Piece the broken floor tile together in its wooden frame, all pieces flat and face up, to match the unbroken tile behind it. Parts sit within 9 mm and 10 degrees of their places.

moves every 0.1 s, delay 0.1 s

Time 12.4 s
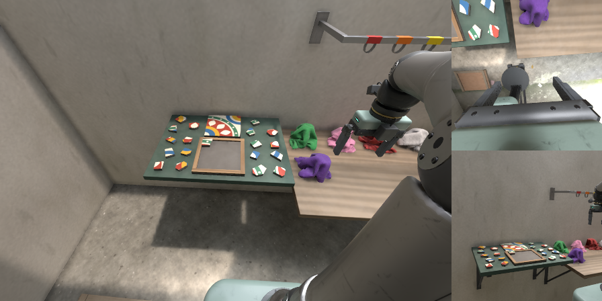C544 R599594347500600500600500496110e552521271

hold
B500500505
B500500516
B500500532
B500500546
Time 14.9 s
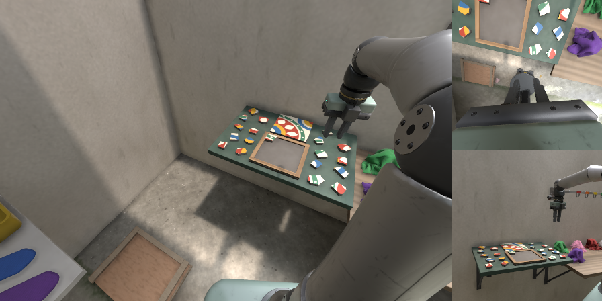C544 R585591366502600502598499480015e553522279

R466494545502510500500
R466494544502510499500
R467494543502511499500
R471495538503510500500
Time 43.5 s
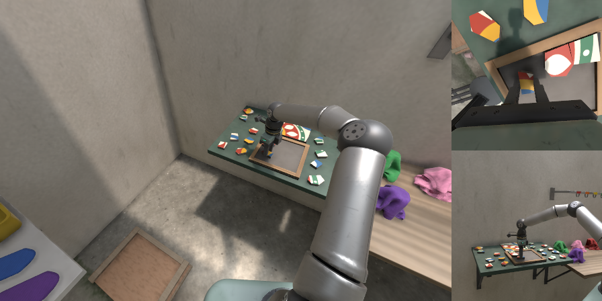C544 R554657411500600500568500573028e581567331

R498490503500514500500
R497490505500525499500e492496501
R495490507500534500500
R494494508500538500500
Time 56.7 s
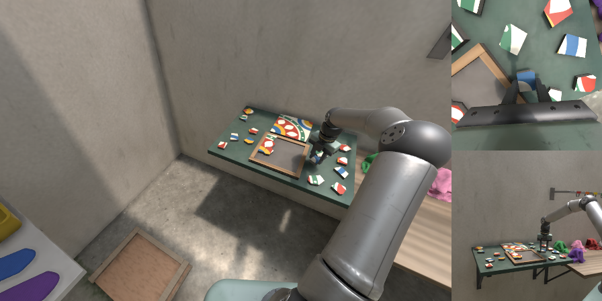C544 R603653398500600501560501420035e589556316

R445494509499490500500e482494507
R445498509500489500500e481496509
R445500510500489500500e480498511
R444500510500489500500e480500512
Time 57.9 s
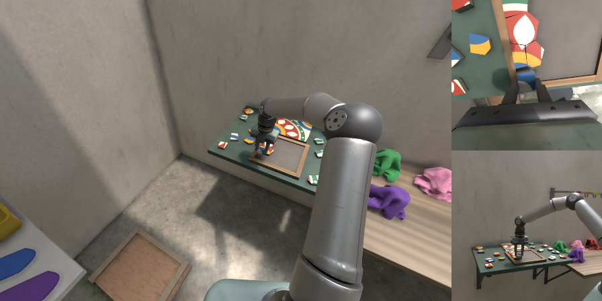C544 R544652408500600500586500449035e567556328

R500500500
hold
hold
R501504500499500501500
R501508500499500502500
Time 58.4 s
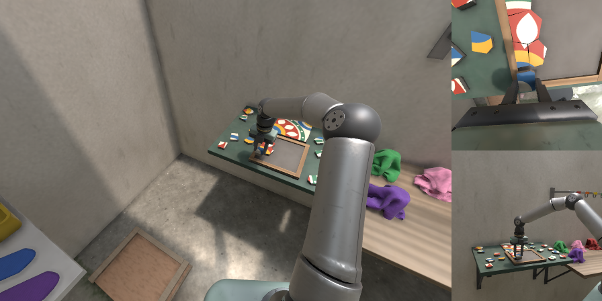C544 R544652408500600500586500449035e567557329

R501509500e506507504
R500507500
R501506501
R501505502499500500500
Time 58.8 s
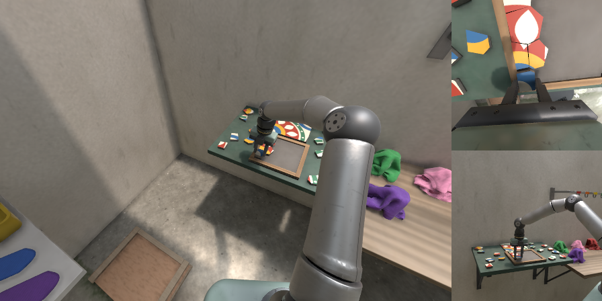C544 R544655408498600499586501449035e569559330

R501506502
R500507502500500500500
R500505501
R500503500500500500510
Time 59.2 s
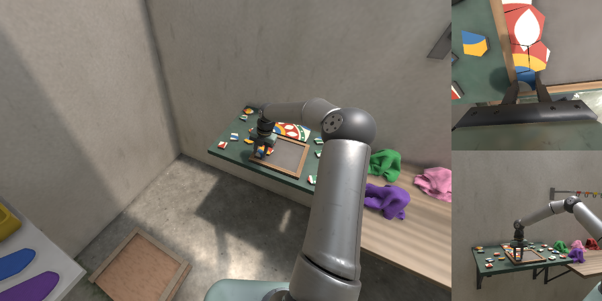C544 R544658409498600498586501449035e569561331

R500501500500500500506
hold
hold
hold
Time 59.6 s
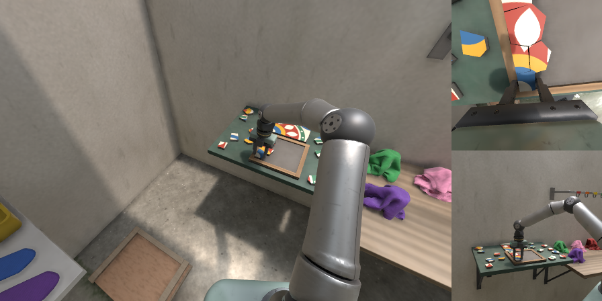C544 R544659409498600498586501449041e569561331

hold
R500495500
R500491501500500500515
R497488509500503500500
R493488520500506500500
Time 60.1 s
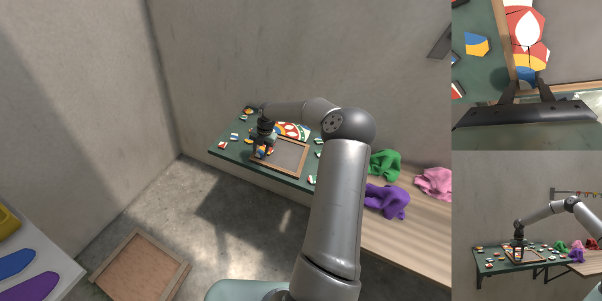C544 R544655410498600498585501447056e568560332

R487491536501510499500
R484495548501514499500
R483502548501514499500
R486507540501512499500
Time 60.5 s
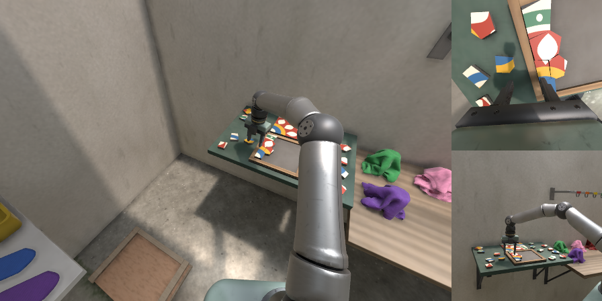C544 R538652426499600499576501435056e560569339

R490510528501509499500
R494511518501505499500
R498506509
R499502503500501500500
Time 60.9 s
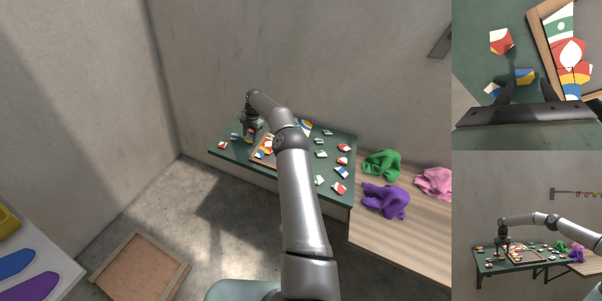C544 R534657437500600500568500427056e549588348

R500500500
hold
R500501500
R500505501
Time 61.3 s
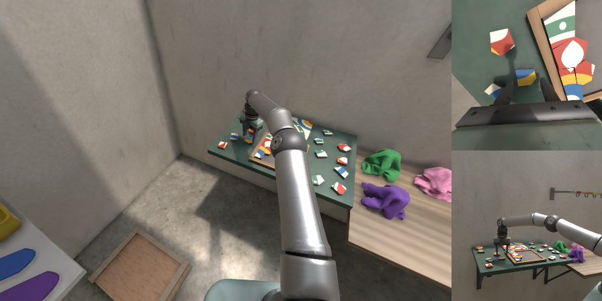C544 R534657437500600500567500426056e548588349

R500510501
R501510500
R500508500
R500505500
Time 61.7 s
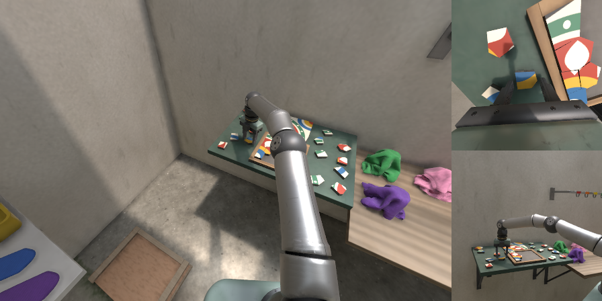C544 R534661438500600500567500426056e548590349

R500503500501500500483
hold
hold
hold
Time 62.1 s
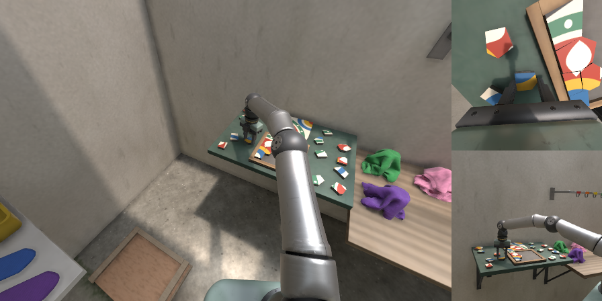C544 R534662437500600501567501426044e549589349

R500499500
R500494500
R500487499500499500500
R502481495500493500500
R506479490500484500500e513479493
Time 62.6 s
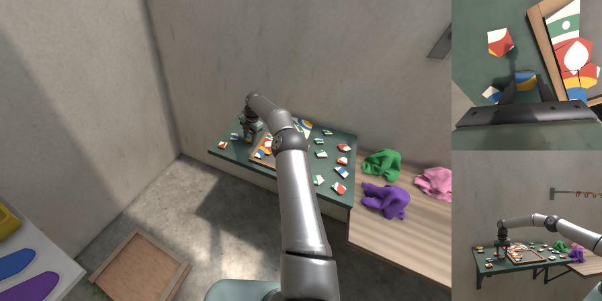C544 R534659437500600501568501426044e549588348

R512481482500471500500e523471488
R515487475499460499500e529468483
R516493472499455499500
R517498471500453500500
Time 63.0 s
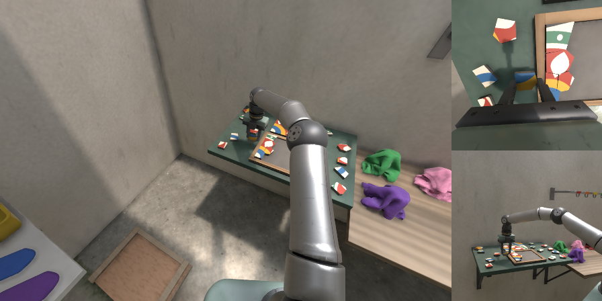C544 R540651428500600500595500469044e561573341

R517500471500453500500
R517499471499454500500
R517500471499454500500e530488480
R517501471499454500500e531491480
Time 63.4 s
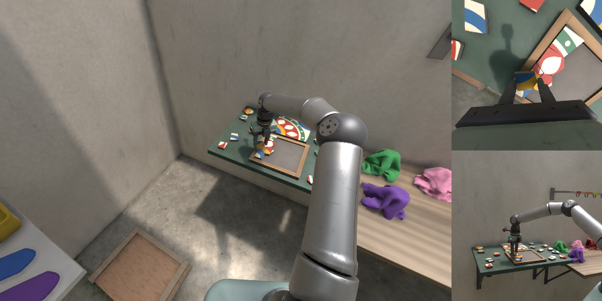C544 R547651415500600500592500539044e575564331

R515501475500459500500e526492482
R511502480500466500500e520494485
R508502485499476500500
R506502491499485500500
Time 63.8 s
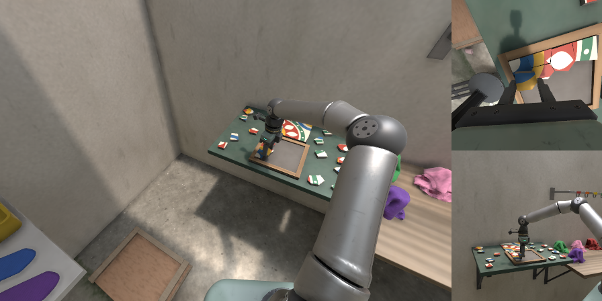C544 R553652405500600500555500583044e584561325

R503501496500493500500
hold
hold
hold
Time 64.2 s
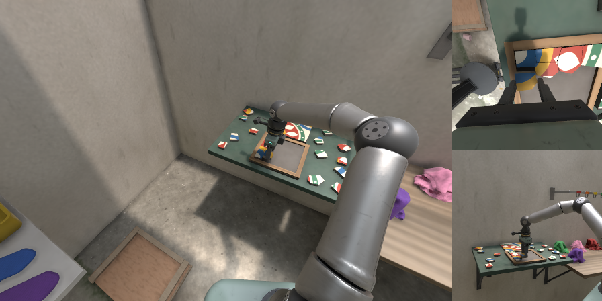C544 R555652403500600500547500588044e585561324

R499504500
R498508500500501500500
R499509501
R500508501
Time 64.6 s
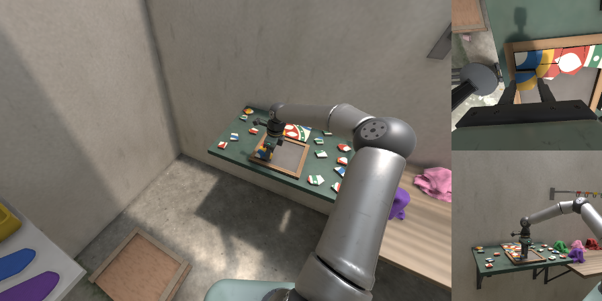C544 R554654404500600500548500588044e585562325

R500506501
R500504502
R500504502
R500505501
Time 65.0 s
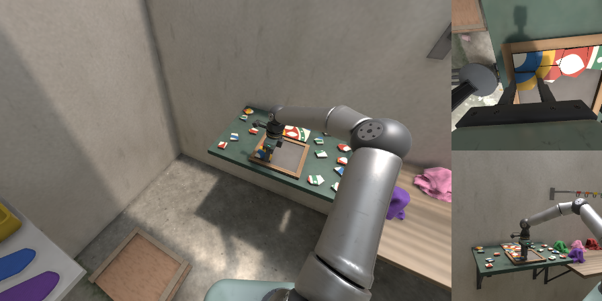C544 R554657404500600500548500588044e585564326

R500503501
R500501500500500500510
R500501500500500500506
hold
hold
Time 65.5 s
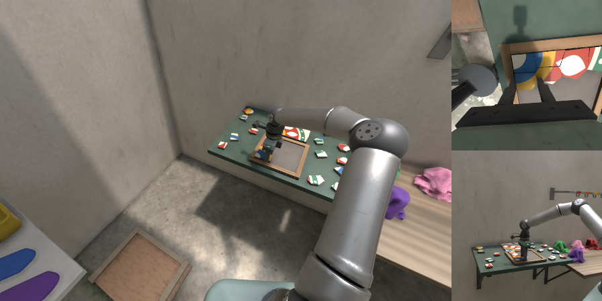C544 R554658405500600500548500588044e585564327

hold
hold
hold
hold
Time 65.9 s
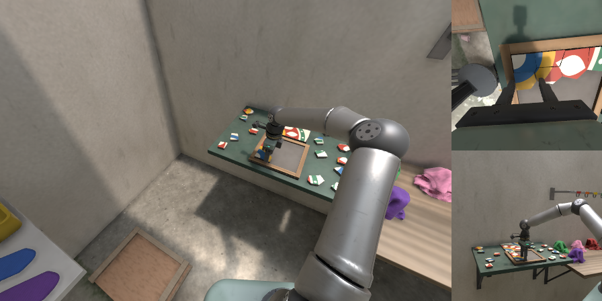C544 R554658405500600501548499588050e585564326

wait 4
R500498500
R500495501500501500516
R499490506502507500500
R496488513504515501500
R493489524507526503500
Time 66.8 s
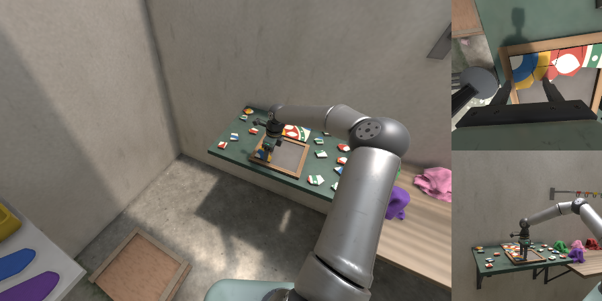C544 R554655406500600503555498584066e584563326

R492492533510535505500e489501507
R491494538511540508500
R490496538511541510500
R490493538510541511500
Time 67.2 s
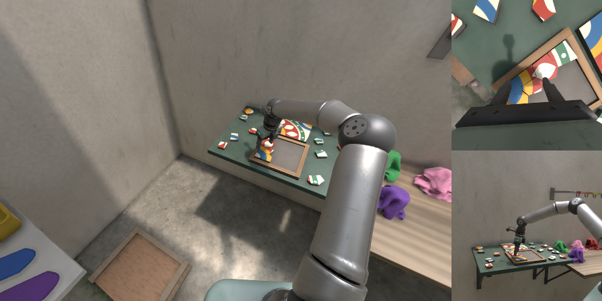C544 R550651421496598518590496543066e579563329

R490489538510541513500
R491486537510540515500
R491484537510539517500
R491484537509539519500e488506508
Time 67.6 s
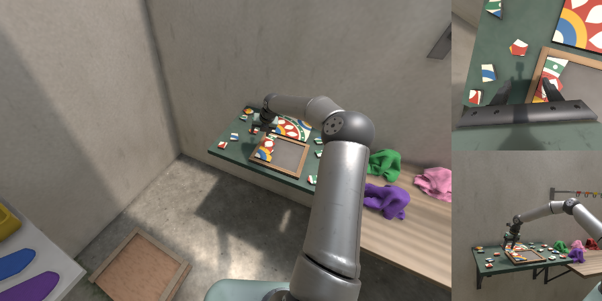C544 R546646438493593536597515482066e571563333

R491484536508538521500
R491484535508536523500
R490484534508536524500
R491487534508535525500
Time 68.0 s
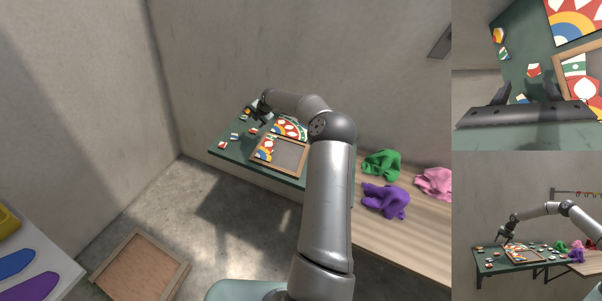C544 R541638456488583554556551434066e563567337

R491487534508534527500
R492487533507532529500
R492488532506531531500
R492489531506530532500
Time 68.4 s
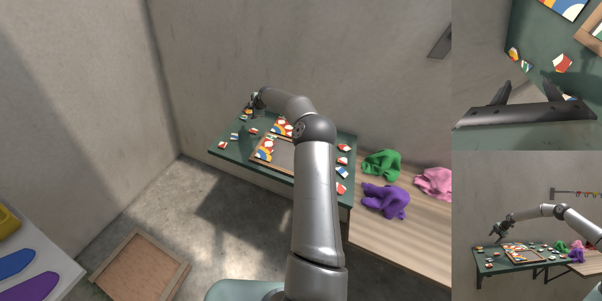C544 R537633471485571569492568428066e556573342

R492490530506528533500
R492493529506526534500
R493496528506525535500
R492497527506523537500
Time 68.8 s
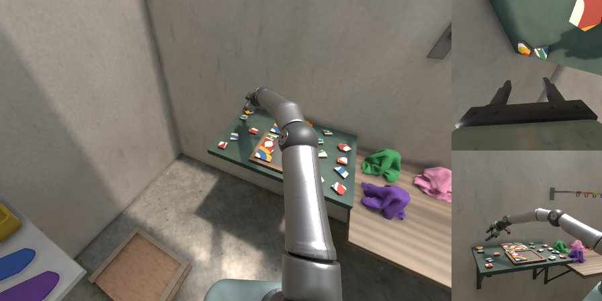C544 R533629484483556581432553449066e550583347

R493499526505521537500
R495502522504518533500
R495502518504514528500
R497501513503509520500
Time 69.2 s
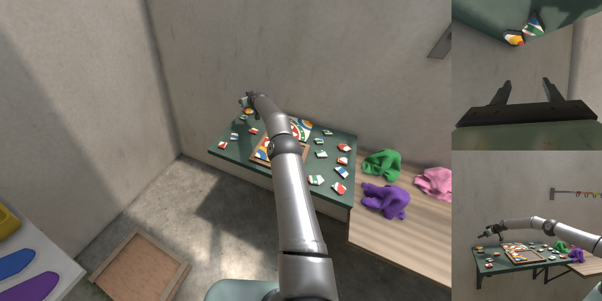C544 R531630492481543588405516472066e547594350

R498502508502505513500
R499501503501502506500
hold
hold
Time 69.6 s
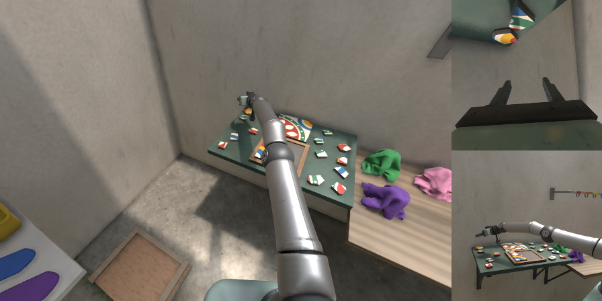C544 R530630495481538590402500479066e544604352

hold
hold
R500504500e501505500
R500511500e501512500
R500519500e500518500
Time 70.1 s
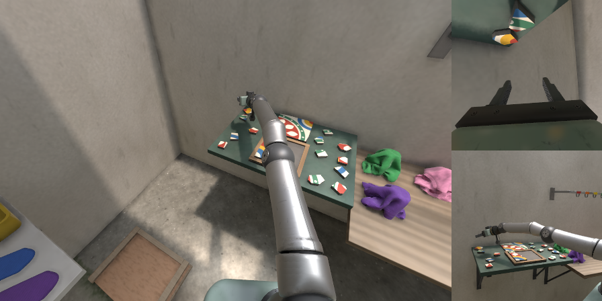C544 R530630495481538590402500479066e545604352

R500524500e500522500
R500528500e501524500
R500525500e501523500
R500521500e500522500
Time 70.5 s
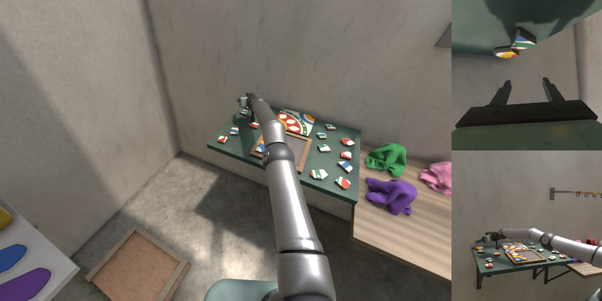C544 R530632495481538590402500479066e545603352

R500520500e500521500
R500520500e500520500
R500519500e500520500
R500515500e499519500
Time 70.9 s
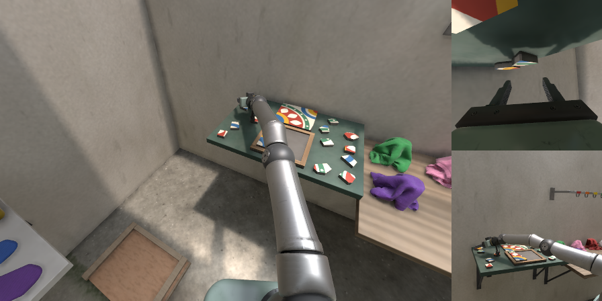C544 R530631495481538590402500479066e545605352

R500508500e499513500
R500502500
hold
hold
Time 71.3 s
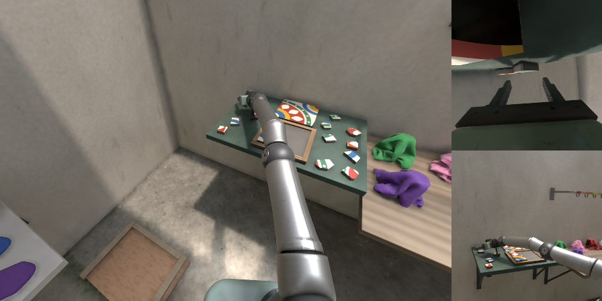C544 R530629495481538591402500479066e545604352

hold
R500501500
R500505501500501501500
R500509501501501501500
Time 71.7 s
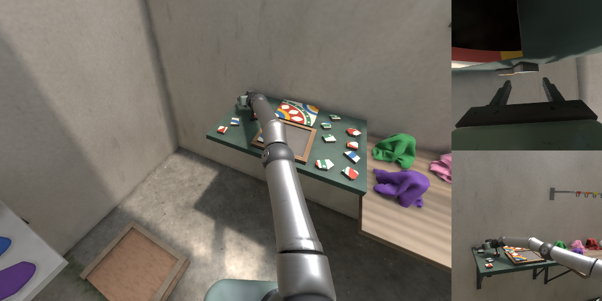C544 R530630495481538591402500479066e545604352

R500512500
R501512500
R500510500
R500505500
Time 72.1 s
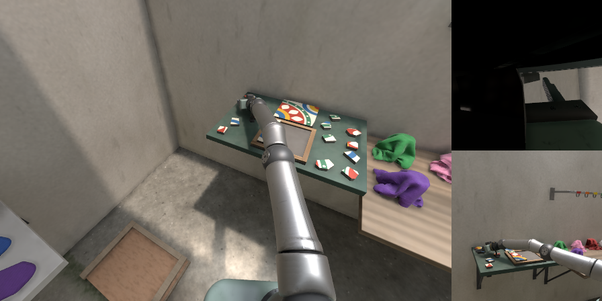C544 R530635496481537591402500480066e545606352

hold
hold
R500500500500500500482
hold
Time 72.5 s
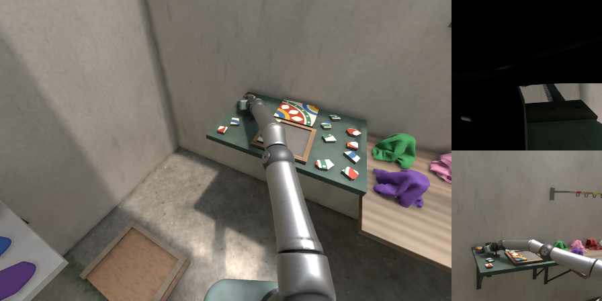C544 R530635496481537591402500480065e545607352

hold
hold
R500500500
R500494500500500500493
R500488500500500500504
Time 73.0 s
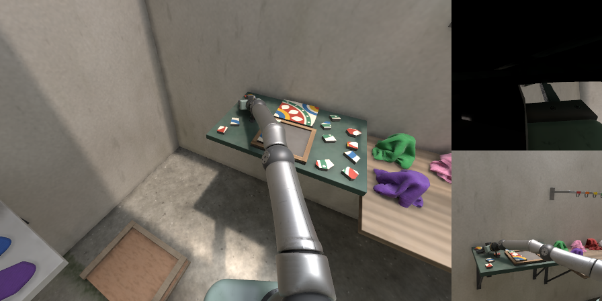C544 R530635496481537591402500480054e545606352

R500484500
R500486500
R500491500
hold
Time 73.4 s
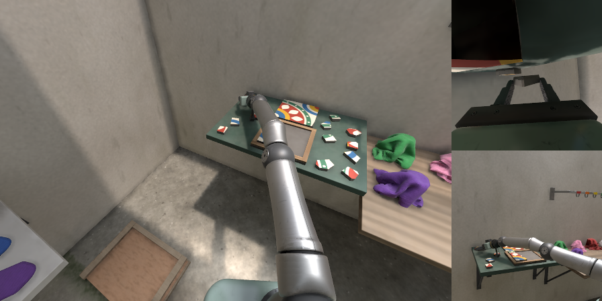C544 R530629496481537591402500480054e545604352

hold
hold
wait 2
R506495493500499500500
R512491486
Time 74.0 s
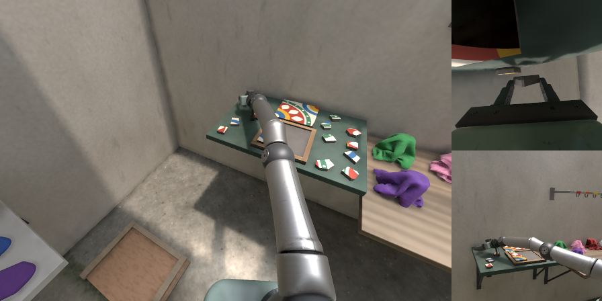C544 R530629495481537591402500480054e547599351

R521489476500498500500
R524496469499497500500
R530495463500496500500
R531498461500495500500
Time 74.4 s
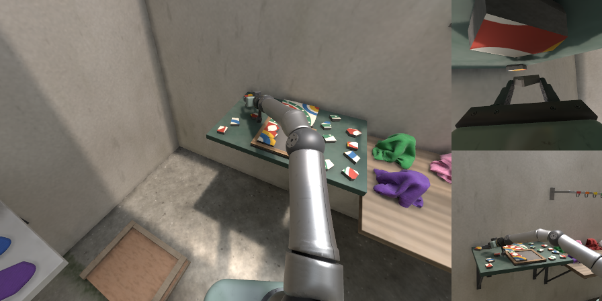C544 R540626484478537590403500477054e568580342

R533499460500496500500
R533500459499496500500
R534500459499495500500
R535500459500495500500
